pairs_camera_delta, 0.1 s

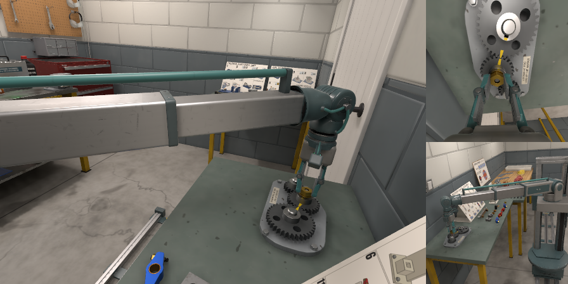R 249 120 584, -7 92 39, -90 -23 38, 25. Base. Camera 399, 7 -92 -39

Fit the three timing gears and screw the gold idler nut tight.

position x=+0 y=+1 z=+0 rotation rx=-1.0 ry=+13.3 rz=+5.7 grip=+12 | base forward=+0 left=+0 turn_left=+0.0
